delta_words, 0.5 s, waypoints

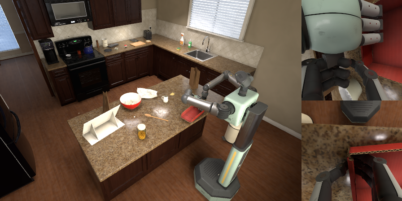R 633 1369 1695, 0 100 0, -71 0 -70, 4, tips 0 -10 141, 23 11 145, 0 11 145, -23 11 144. L 583 1294 1752, 61 71 34, -63 70 -35, 0, tips 0 0 145, 23 -11 108, 0 -11 108, -23 -11 108. Base. Camera 2303, 0 59 81, 100 0 0

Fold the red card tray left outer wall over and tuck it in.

R right 0 tipaway 0 close 4t500519491i500488496m500489496r500489496 L left 1 down 13 near 1t500501500i500500500m500500500r500500500 B500500500
